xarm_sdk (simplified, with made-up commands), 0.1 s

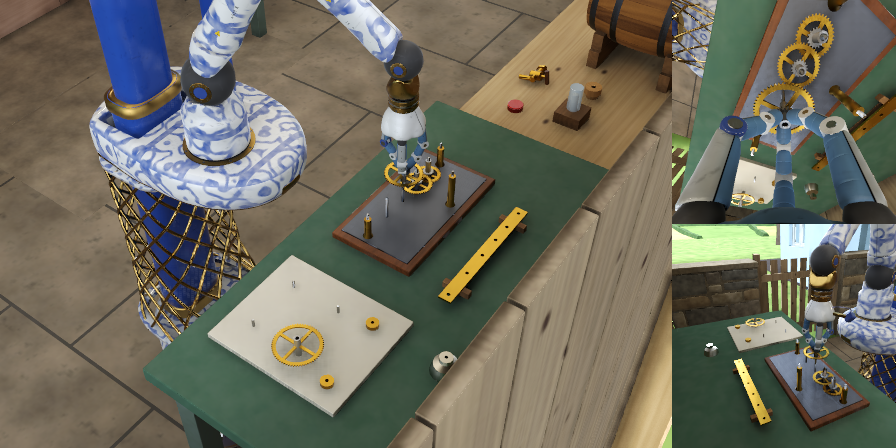R 446 148 945, 2 1 -100, 100 -1 2, 7, tips 0 -10 146, 10 6 146, -11 6 146. Base. Camera 1177 -971 2094, -45 55 -70, 79 61 -4
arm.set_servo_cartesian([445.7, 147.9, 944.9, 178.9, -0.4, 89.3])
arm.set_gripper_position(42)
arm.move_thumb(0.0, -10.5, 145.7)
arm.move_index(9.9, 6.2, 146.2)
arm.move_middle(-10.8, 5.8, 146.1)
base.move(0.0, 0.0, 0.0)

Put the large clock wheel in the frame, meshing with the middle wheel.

arm.set_servo_cartesian([445.6, 147.9, 939.1, 178.6, -0.1, 89.3])
arm.set_gripper_position(0)
arm.move_thumb(0.0, -1.0, 141.2)
arm.move_index(-3.7, -0.4, 138.2)
arm.move_middle(2.1, -0.7, 138.6)
base.move(0.1, -0.1, 0.0)
